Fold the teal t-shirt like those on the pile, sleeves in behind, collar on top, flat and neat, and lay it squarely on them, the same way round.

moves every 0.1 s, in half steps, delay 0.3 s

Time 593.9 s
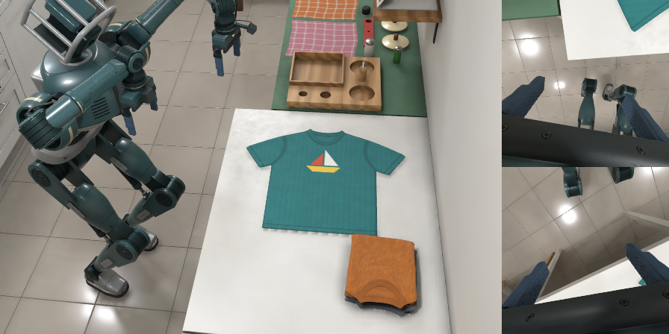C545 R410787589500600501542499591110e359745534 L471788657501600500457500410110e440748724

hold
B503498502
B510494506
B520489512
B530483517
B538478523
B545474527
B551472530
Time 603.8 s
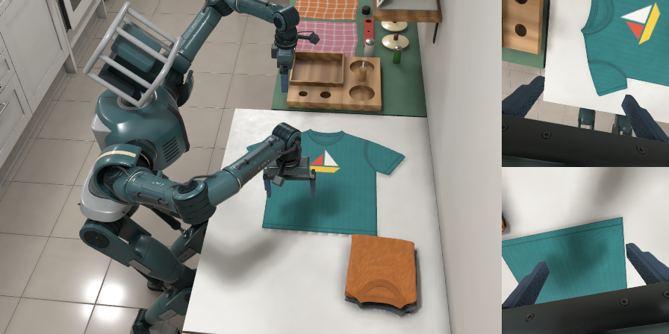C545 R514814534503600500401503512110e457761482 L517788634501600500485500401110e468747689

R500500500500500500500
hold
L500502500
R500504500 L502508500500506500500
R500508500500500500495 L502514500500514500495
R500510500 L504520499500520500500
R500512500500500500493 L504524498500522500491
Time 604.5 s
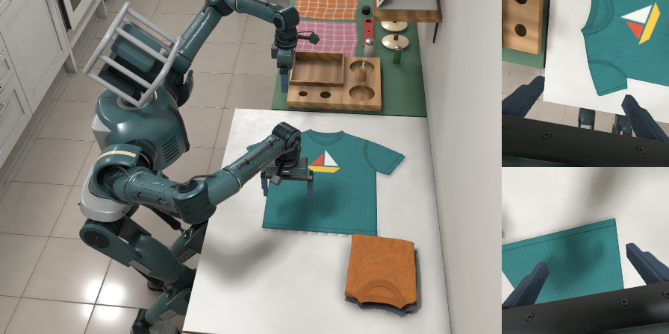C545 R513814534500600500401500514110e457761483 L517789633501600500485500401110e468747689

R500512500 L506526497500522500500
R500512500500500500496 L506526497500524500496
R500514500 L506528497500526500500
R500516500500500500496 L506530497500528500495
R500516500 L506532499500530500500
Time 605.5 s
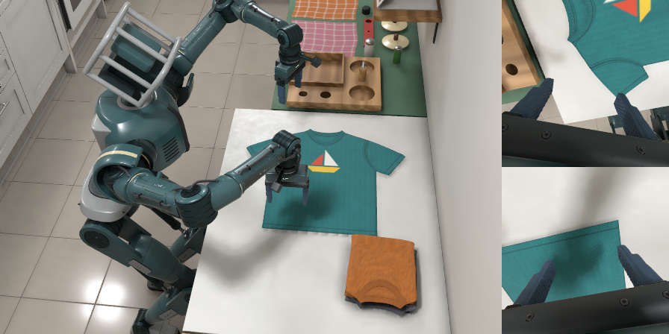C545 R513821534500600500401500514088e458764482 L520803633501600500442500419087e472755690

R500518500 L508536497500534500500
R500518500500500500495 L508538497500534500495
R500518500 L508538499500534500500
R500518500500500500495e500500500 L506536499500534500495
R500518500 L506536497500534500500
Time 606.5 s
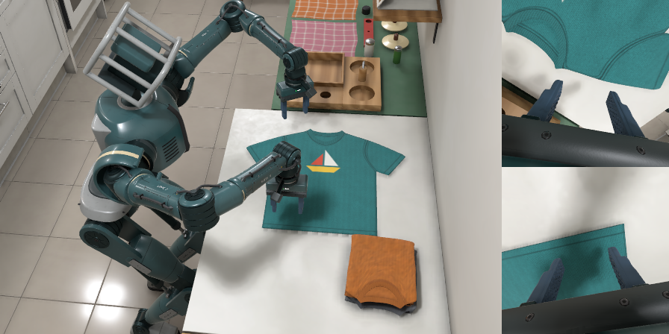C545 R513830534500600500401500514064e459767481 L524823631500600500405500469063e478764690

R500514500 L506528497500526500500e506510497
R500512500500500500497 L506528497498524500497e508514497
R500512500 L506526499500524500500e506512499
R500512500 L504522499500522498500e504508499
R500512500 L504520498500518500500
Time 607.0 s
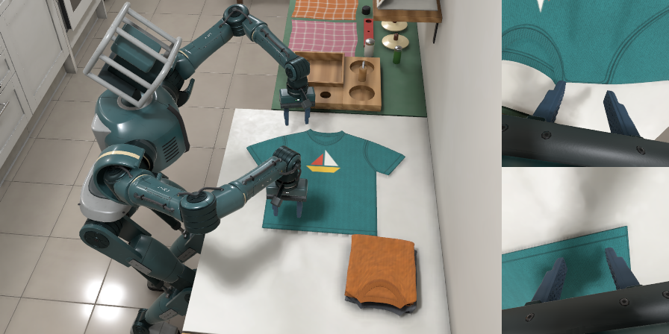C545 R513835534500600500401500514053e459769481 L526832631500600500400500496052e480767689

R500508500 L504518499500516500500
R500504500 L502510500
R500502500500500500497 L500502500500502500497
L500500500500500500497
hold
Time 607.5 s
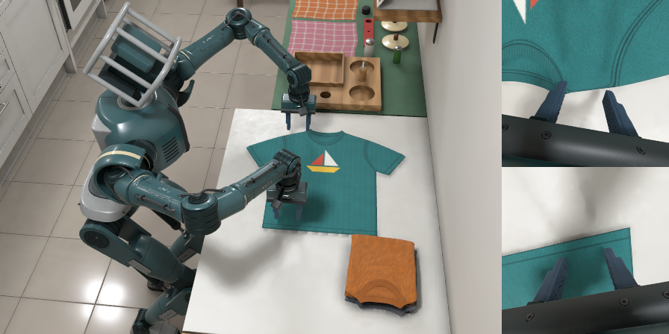C545 R513837534500600500401500514053e460770481 L527837630500600500401500514052e481770689

L500500500
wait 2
R500506500 L500506500
R500514500 L500512498
R500522498 L502518498
R500524498 L502522498
R500526498 L502522498
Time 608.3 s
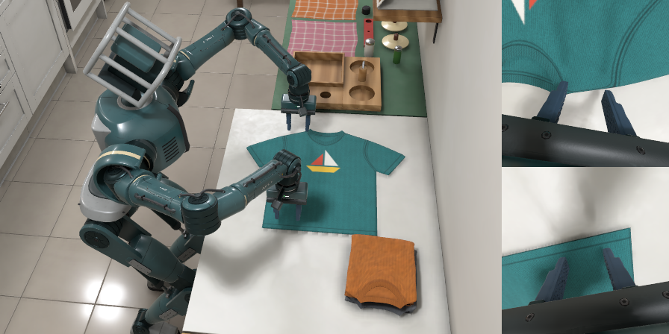C545 R513838534500600500401500514050e460771481 L527838630500600500401500514049e481771689

R502524498 L500522498
R502522498 L500518498
R500518500 L500516500
R500510500 L502508500
L502506500
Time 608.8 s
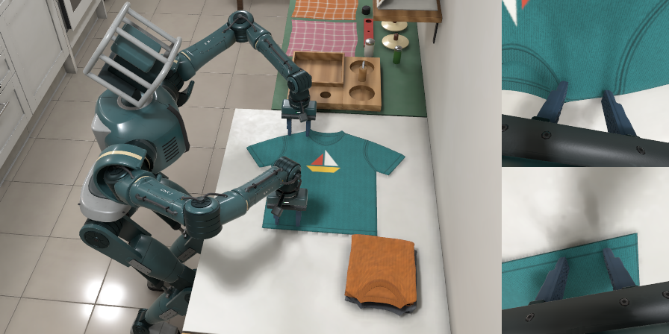C545 R513844534500600500401500514050e461774481 L527843630500600500401500514049e483773688

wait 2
R500508500500500500492 L500506500500500500493
R500508500500500500490 L500506500500500500490
R500508500500500500490
R500508498500500500497 L500506502500500502497
hold
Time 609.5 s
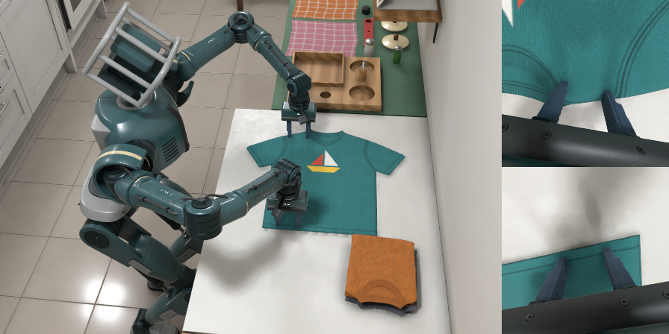C545 R513845534500600500401500514049e461775481 L527845629501600500401501514048e483774688

hold
R500508498500500500492 L500506502500500502493
hold
hold
hold
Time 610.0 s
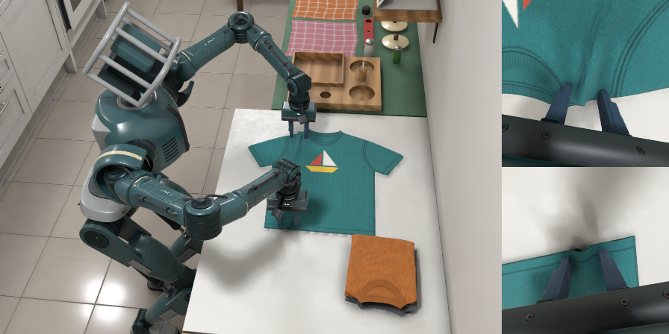C545 R513845534500600500401500514038e461775481 L527845629501600500401501514037e483774688

R500508500500500500494 L500506500502500500494
hold
L498506500500500502500
hold
hold
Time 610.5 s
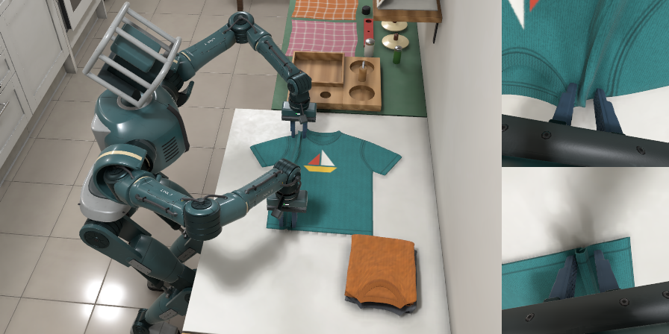C545 R513845534500600500401500514025e461775481 L528845629501600500401501514024e483774688

R500508498500500502494 L500506500500500502494
hold
hold
hold
R500508500498500500493 L498506502500500500494
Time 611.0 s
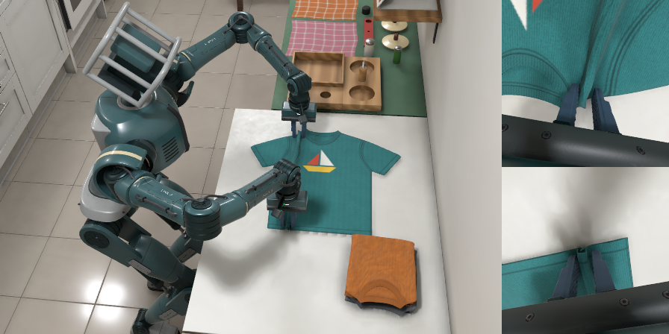C545 R513845534500600500401500514019e461775481 L528845629500600500401500514019e483774688

hold
hold
hold
R500508500500500500494 L500506502502500502494
R500508500500500500494 L500506502502500502494
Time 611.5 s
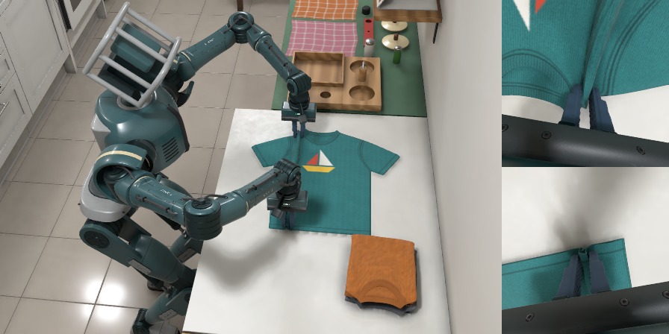C545 R513845534500600500401500514013e461775481 L527845629501600499401501514013e483774688

hold
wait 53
R502496500e501490504 L500496500
R504484499 L502484500
R506474499 L506474499
R506470499 L508468499
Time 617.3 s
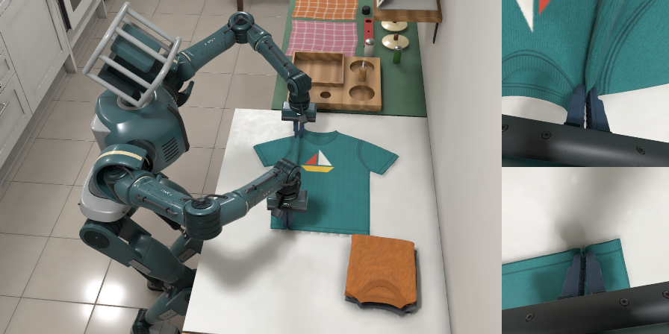C545 R513845534500600500401501514005e461775481 L527845629501600500401501514005e483774688

R510466499 L510466499e499484494
R512462498 L512464500e499480492
R514458498 L514460498
R518456498 L518456498
R522454495 L522454497
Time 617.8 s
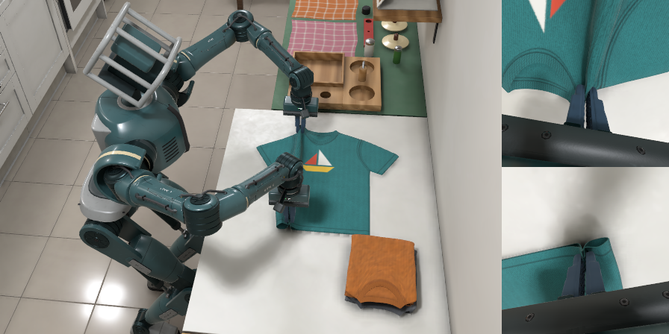C545 R515839533500600500401500514005e461771482 L529838629500600500401500514005e483771687

R524452495 L524452497
R526450495e506480517 L526448497
R528448496e507476521 L530448498
R531448494 L532448498
R533448494 L534448496
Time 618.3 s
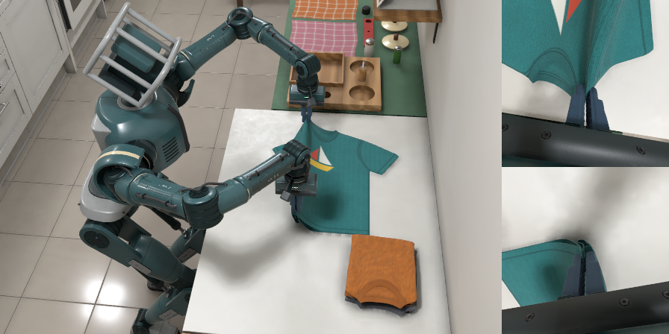C545 R520826532500600500401500514005e461767484 L534826629500600500401500514005e483767684

R533448494 L534448496e508480467
R534450496 L534450496e508480465
R532454496 L532454496e510484464
R529456494 L532458496
R528462494 L528462496
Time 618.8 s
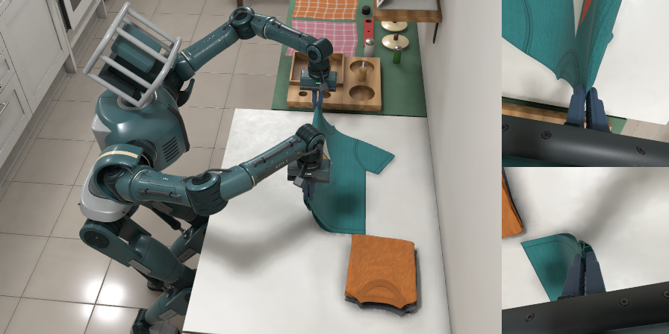C545 R528812531500600500401500514005e464763491 L543811628500600500401500514005e486762676

R524468495 L524468497
R514482498 L514482498
hold
hold
hold
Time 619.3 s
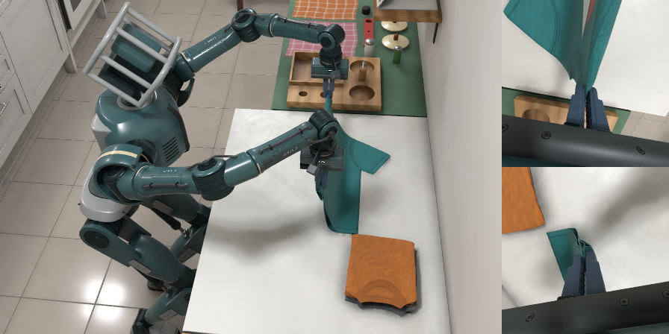C545 R536801530500600500401500514005e468760500 L550800627500600500401500514005e488759666

hold
hold
R502500498
hold
hold
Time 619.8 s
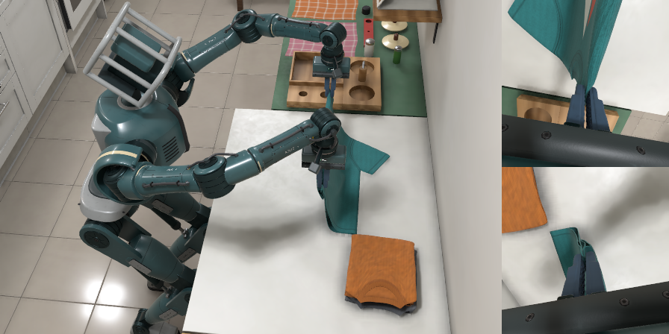C545 R536800530500600500401500514005e468760500 L551799626500600500401500514005e489759666

hold
hold
hold
hold
hold
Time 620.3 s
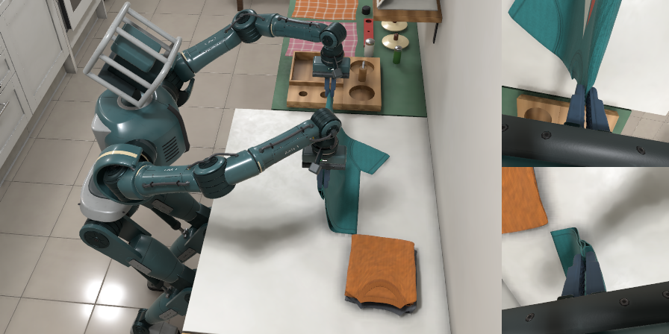C545 R537800530500600500401500514005e468760500 L551799626500600500401500514005e489759666

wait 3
R500502500 L502502500
Re500492498 Le500494502
Re499486496 Le499486506
Re499482492 Le499482508
Re501482492 L498502502e501482510
Re501480490 Le502480512
Re503478490 Le504478512
R500502500e503476490 Le503476510
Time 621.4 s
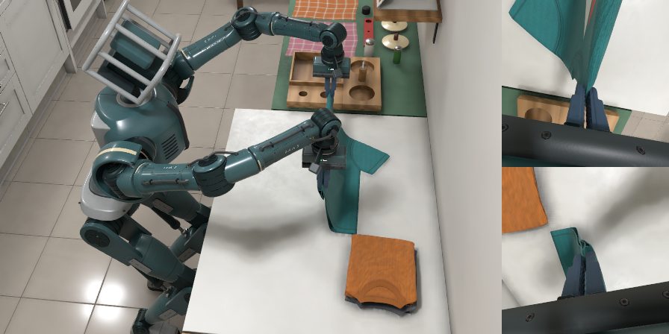C545 R537800530500600500401500514005e468757500 L551800626500600500401500514005e489756666

Re503476490 Le503474510
Re503476492 Le503476508
Re501478494 Le503478508
Re501482496 L500500500e501480506
R500498498e501484496 L500498500e501482504
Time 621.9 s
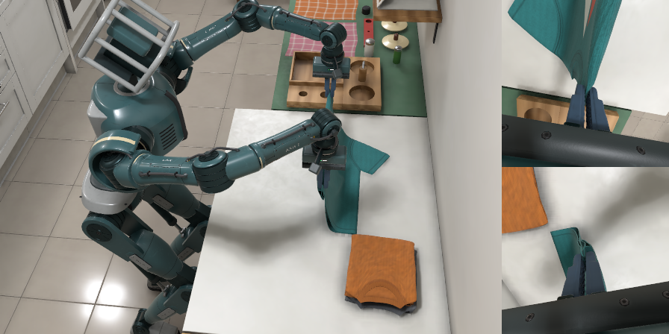C545 R537800530500600500401500514005e469751497 L551800626500600500401500514005e490750669

Re501488496 Le501486504
R500498500
hold
hold
L500496500
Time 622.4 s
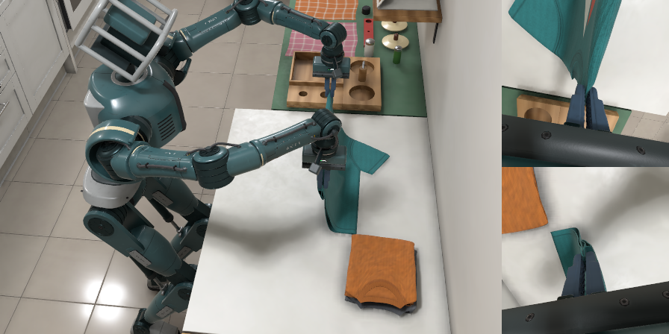C545 R537800530500600500401500514005e469746495 L551800626500600500401500514005e490745670

hold
hold
hold
hold
hold
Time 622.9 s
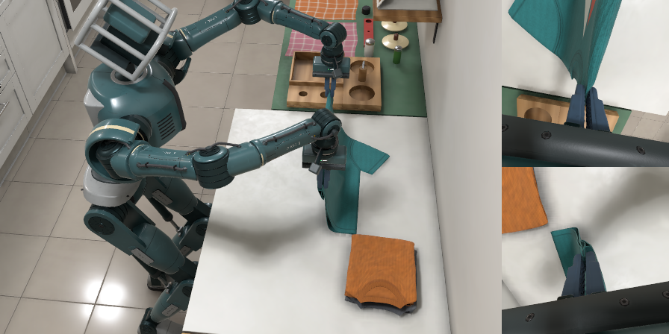C545 R537800530500600500401500514005e469746495 L551799626500600500401500514005e490745670

R500506500499500494500 L500506502499500492500
R500514500498500486500 L502514500498500486500
R500516500498500482500 L500518500498500482500
R502518500497500480500 L500520500497500480500
R502522500495500480500 L500520502495500480500
R500522500495500478500 L500522502497500480500
R496522501497500478500e481496474 L498522500497500478500
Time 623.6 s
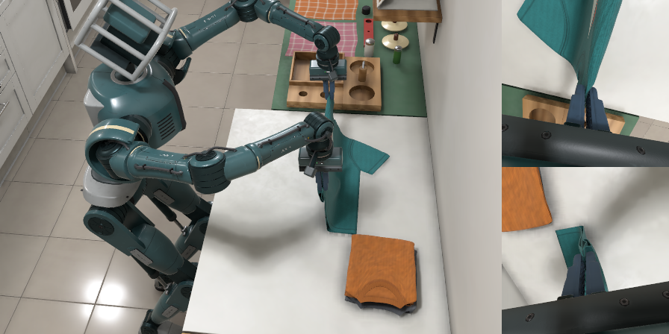C545 R537803530510599499402510514005e467746492 L551803626511599499402511514005e489745675

R492522501499500480500e481494476 L492522501497500478500
R482522502498500482500 L482522502497500480500
R472522504498500482500 L474522503498500482500
R464522505498500482500 L466520504498500482500e474500536
R460522505498500482500 L460520505498500484500e474502536
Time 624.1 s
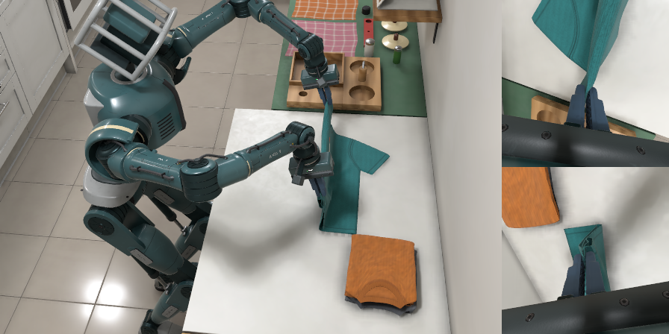C545 R536809530530595496406530514005e462746485 L550809627530595496406530514005e484747683

R461522507498500484500 L461524507498500486500e476508533
R465524507498500486500 L465526507496500486500e479508527
R467526506498498488500 L466526504496500486500e481510525
R466526504499500490500 L466524504498500488500e485516522
R468526504499500490500 L468526504499500490500
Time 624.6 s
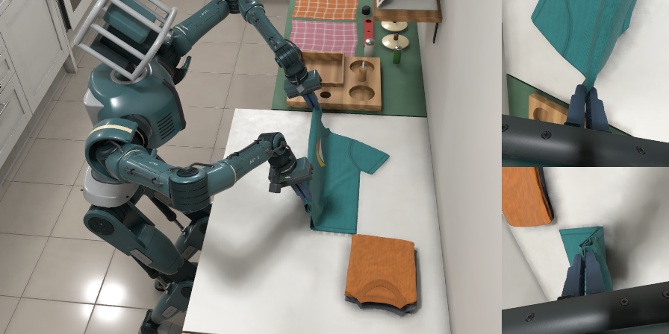C545 R526816531545589493412545513005e456746478 L541815628544589494412545513005e478748693

R472524504499500492500 L472524504499500492500
R474524503499500492500 L474524503499500492500
R476522503499500494500 L474522503499500494500
R478520503497500494500 L478520503499500496500
R482516502 L482516504499500496500
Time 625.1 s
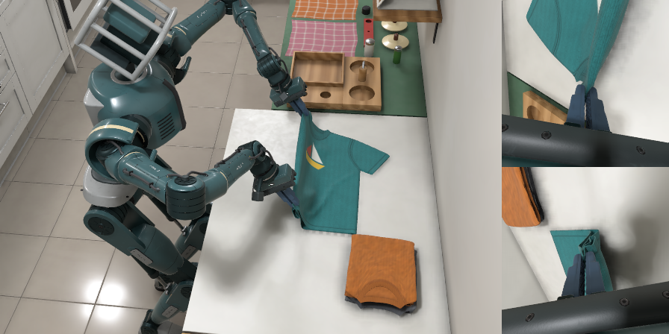C545 R518822532553584493417554512005e454749475 L532822629554584492417554512005e474752698

R488510502500500498500 L488510504
hold
hold
hold
hold
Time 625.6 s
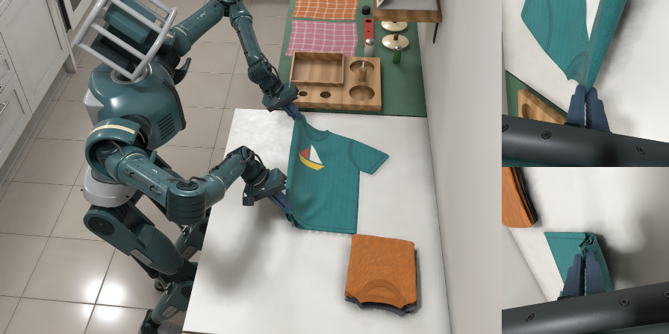C545 R513826533557582492419557512005e454752474 L528826630557582492419557511005e472755701

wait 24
R496508501500500498500 L496506501500500498500
R490516501 L490514499499500496500
R484520502499500496500 L484520502499500496500e495526509
R482520502499500496500 L482522502499500496500e495528509
R476524503499500496500 L476524505499500496500
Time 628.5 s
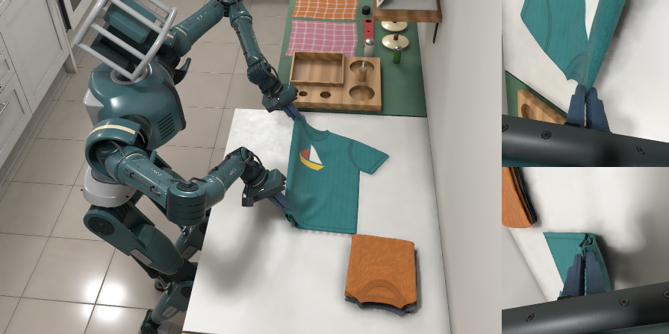C545 R513828533557582492419558512005e454753474 L527827630557582491419558512005e472756701

R474526503 L474524503
R470526504500500498500 L470526504500500498500
R468524504500500498500e504514503 L468526504500500498500
R466524504500500498500 L466524504500500498500
R465524507 L464522505
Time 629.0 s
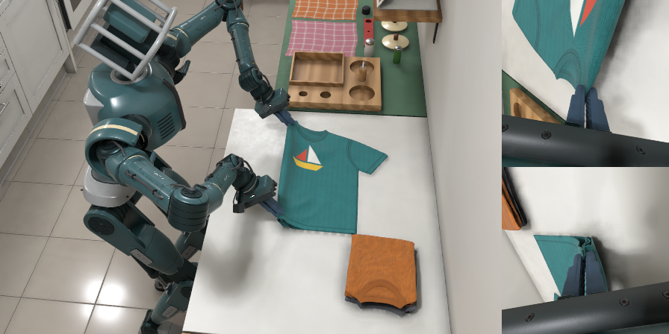C545 R507834534560580491421560512005e455757473 L521833631560580491421560511005e471762703

R464522505 L464520505e486530514
R464518505 L465518507e486526514
R466514504e498528496 L467516506
R468512504e495532495 L470512504
R472512504e498526496 L472510504
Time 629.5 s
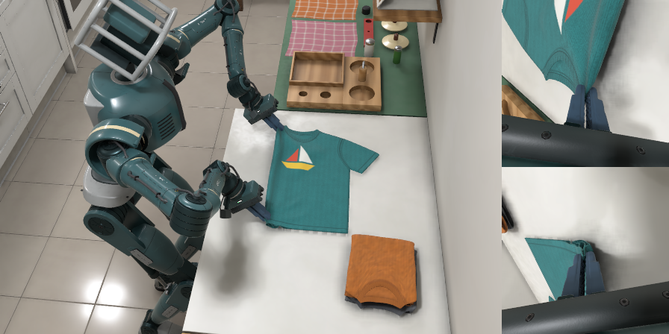C545 R498840535561579491422561512005e455762473 L512839632561579491422561511005e468767706

R478508505e498518500 L476508503
R486502502 L486504502
hold
hold
L500500500
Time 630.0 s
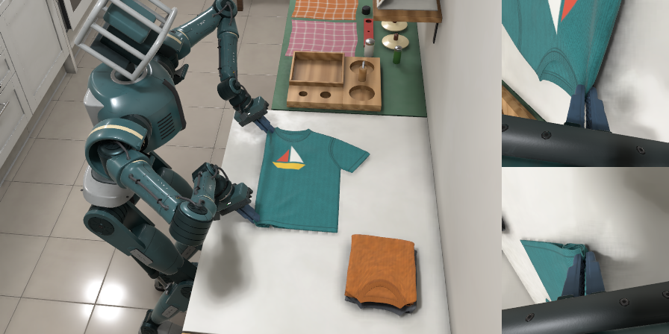C545 R490843537561579491422561511005e455769472 L504842633561579491422561511005e466770707

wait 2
R506496499500500500514 L504496499500500500513
R510492499500500500529 L510492499500500500529
R512490498 L514490498
R512490498 L512488498
R498488500501500508500 L498486500501500506500
R482484502502500516500 L484484504502500516500
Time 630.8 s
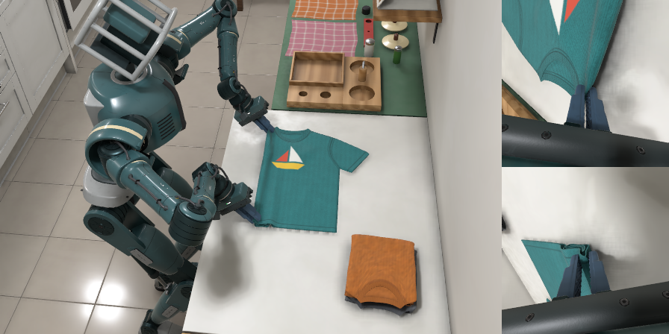C545 R491842536561579491422561511017e454768472 L505841633561579491422561511005e466770707

R478478503503500524500 L478478505505500524500
R480472503504500530504 L480472503506500529518
R488466502504500534500 L488466502504500534500
R498460500505500536506 L498460500505500536505
R516460498505500536500 L514460498505500538500
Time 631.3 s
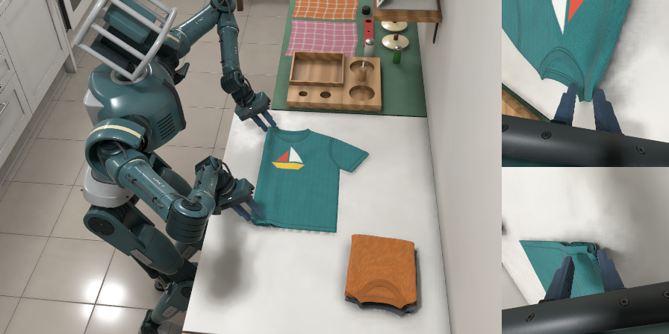C545 R489838537552585492416552512034e453763471 L504837634552585493416553512029e465766708

R534464496505500536504 L533466494505500538504
R556476493505500536500 L553476491505500536500
R571490489504500534504e532492528 L569488489504500532504
R577506488503500526500 L577506488503500526500
R577518488503500520500 L579518490503500520500
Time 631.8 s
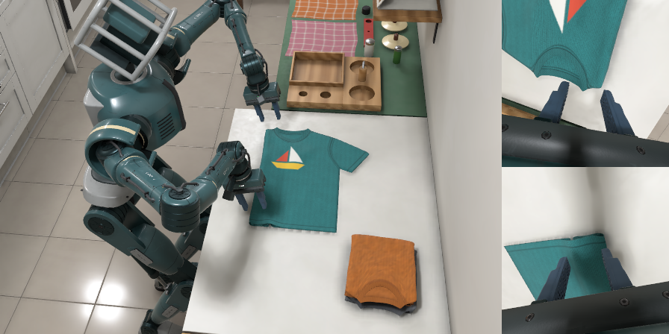C545 R491828536522597496403522514046e451754471 L506827633522598497403522514047e469758704

R567526489 L567526491501498510500
R551526491 L552526493e528504464
R528516494 L528516496e514502482
hold
L500502502500500500500
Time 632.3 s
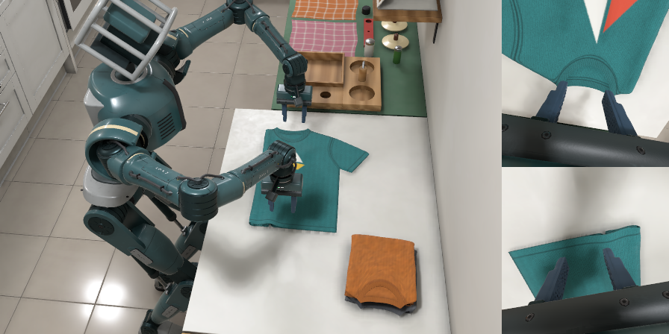C545 R511830534499600500401499514050e461756480 L525829630500600500401500514051e483757690

L500500502
hold
hold
B509500500
B524500500
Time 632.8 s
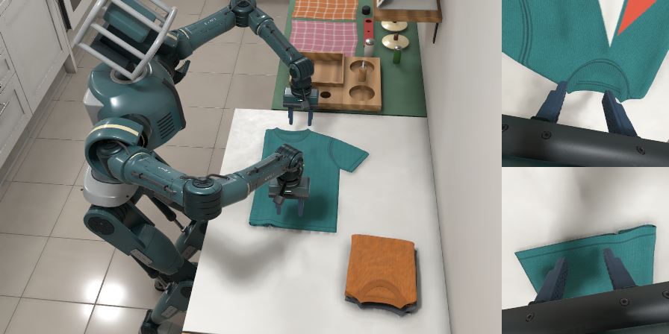C545 R514832533500600500401500514050e463757481 L529831630500600500401500514051e485758688

B536500500
B537500499
B526500499
hold
R496496501500500500500
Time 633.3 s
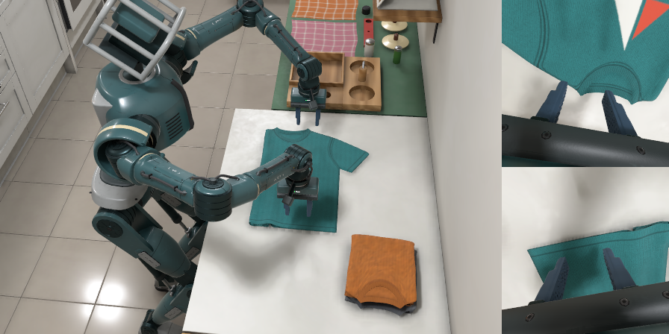C545 R523832532501600500401501514050e471757480 L537831628500600500401500514051e493758686

hold
hold
hold
hold
R500508500 L500508500
